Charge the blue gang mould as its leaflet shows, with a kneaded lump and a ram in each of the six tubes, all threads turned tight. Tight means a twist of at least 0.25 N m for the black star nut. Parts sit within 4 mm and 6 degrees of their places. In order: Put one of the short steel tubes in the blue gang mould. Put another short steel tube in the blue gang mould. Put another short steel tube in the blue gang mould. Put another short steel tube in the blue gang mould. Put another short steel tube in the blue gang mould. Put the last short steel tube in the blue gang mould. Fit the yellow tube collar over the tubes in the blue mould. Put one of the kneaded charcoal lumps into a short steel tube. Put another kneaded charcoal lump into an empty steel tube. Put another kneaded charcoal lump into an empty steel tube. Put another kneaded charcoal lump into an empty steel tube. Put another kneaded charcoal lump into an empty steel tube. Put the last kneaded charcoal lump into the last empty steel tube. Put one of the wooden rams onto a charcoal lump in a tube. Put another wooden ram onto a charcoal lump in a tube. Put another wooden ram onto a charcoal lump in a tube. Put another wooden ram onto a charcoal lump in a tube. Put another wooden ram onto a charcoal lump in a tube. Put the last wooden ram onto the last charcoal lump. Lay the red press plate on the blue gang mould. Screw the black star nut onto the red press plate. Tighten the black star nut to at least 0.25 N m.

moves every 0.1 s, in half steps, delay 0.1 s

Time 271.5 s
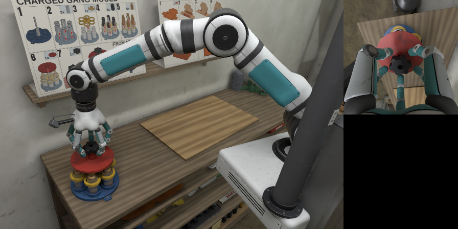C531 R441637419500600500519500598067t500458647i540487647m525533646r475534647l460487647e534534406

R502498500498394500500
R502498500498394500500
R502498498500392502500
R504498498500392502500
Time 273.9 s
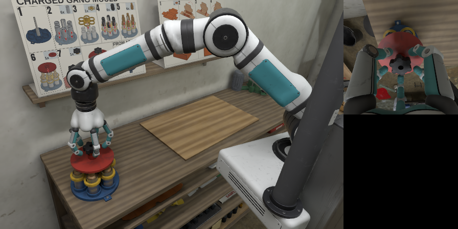C531 R440637419500600500594500465067t500458647i539487647m525533646r475534647l460487647e534534406

hold
R504498498500500502500t500503500i498501500m499499500r501499500l503501500
R504498498500502502500t500506500i494502500m497496500r503496500l506502500
R504498500500516500500t500509500i491503500m495493500r505493500l509503500
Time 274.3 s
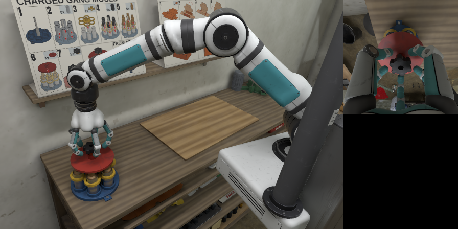C531 R441637419500600500594500465064t500461647i538488647m524533646r476533647l462488647e534533406

R502498500500534500500t500511500i489503500m494491500r507491500l510503500
R502498500500566500500t500511500i489504500m493491500r507490500l511504500
R502498498500592500500t500506500i498501500m500501500r506491500l506502500
R502498498500604500500t500500499i500501499r500501499l506502499
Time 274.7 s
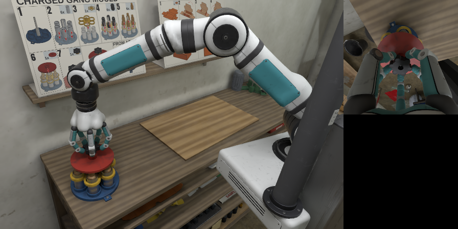C531 R441637419500600500569500427049t500470648i531490648m521528648r481526648l473491647e534533406

R502500498500604500500t500506498i491503497m494493497r505494497l505501498
R504500498500604500500t500511495i483506493m489486494r509489494l511503495
R504498498500606500500t500516494i476509490m486480491r512484492l516504492
R502498498500608500500t500515493i477509489r512485491l517504491
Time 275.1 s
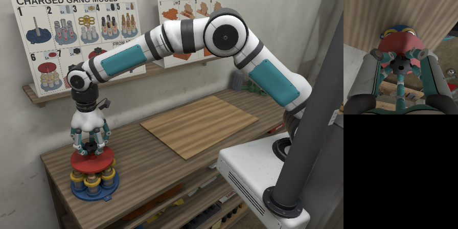C531 R441637419500600500498500400046t500471647i530489647m520527647r481523647l475492646e534534406

R502498498500608500500r513487492l516504492
R502498498500608500500i479509490m488481491
R502496498500608502500r513491494
R500496498500608502500
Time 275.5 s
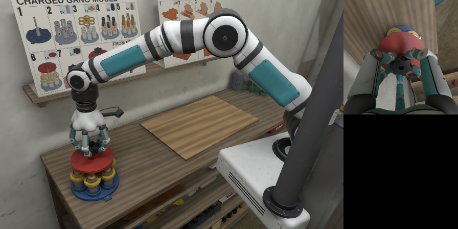C531 R441637419501600500433501425044t500471647i530489647m520527647r482521646l475492646e533534406

R500496498500606502500m489481491r514492494
R500496498500606500500
R500496498500608500500
R500496498502608502500i479510490m489480491r514493494l515502493
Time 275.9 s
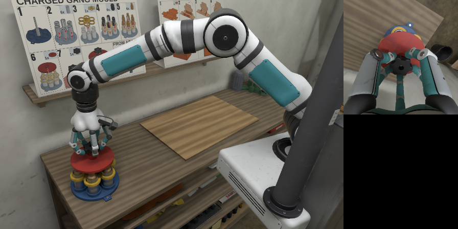C531 R441637419501600499400501506044t500471647i530489647m521527647r482521646l475492646e534534406

R500496500502608502500
R498496500500608500500
R498496500500608500500
R498496500500608502500r515494494l515501493
